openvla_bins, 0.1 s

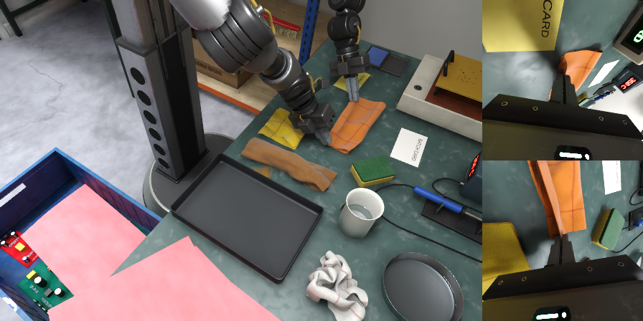R 238 -58 948, 55 61 57, 69 5 -72, 2. L 351 -198 1054, 24 92 30, 70 5 -72, 2. Base. Camera 741, 0 -61 -79

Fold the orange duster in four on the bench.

130 123 121 130 126 129 0 130 123 120 129 127 130 4 128 128 128
